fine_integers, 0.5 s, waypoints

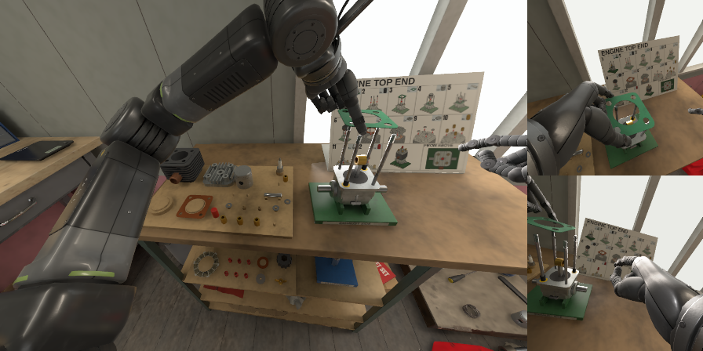R 529 -193 180, 29 49 -82, 92 9 38, 0, tips 33 78 94, 29 110 121, 5 40 64, -10 38 59, -22 37 55. L 554 27 262, 17 -52 -84, -95 -30 0, 61, tips 15 4 124, 15 -99 125, 6 -45 66, -10 -42 59, -22 -40 53. Base. Head 25 30. Camera 169 36 409, 68 37 -64, 41 -91 -8
52870,-19297,17974,-18569,-22539,-8978,0,3259,7780,9443,2917,10967,12111,534,3976,6442,-985,3799,5886,-2197,3704,5500,55371,2694,26181,21990,-16198,6535,6083,1541,398,12416,1515,-9919,12533,641,-4451,6584,-986,-4219,5856,-2174,-4034,5322,0,0,0,4355,5249

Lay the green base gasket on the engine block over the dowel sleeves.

52816,-19269,18029,-18566,-22553,-8977,0,3250,7844,9415,2920,10951,12117,536,3978,6433,-991,3730,5882,-2154,3720,5517,55904,1301,26211,21972,-16182,6628,4597,1543,-234,12527,1519,-9303,12668,643,-4401,6614,-991,-4230,5834,-2132,-4041,5368,5,10,5,4345,5250
